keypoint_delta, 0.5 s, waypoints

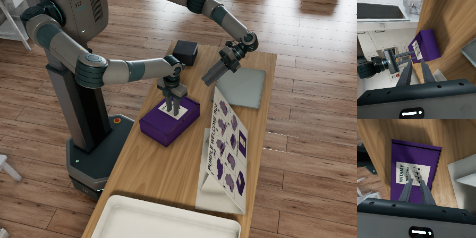R -78 1246 1205, -3 100 2, 78 4 -63, 27. L 76 1172 1313, -76 45 -46, 39 89 23, 30. Base. Camera 1345, -3 73 68, 100 4 0

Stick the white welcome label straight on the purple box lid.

R509507494500499499500499499 L509494512500500501500500501 B500500500
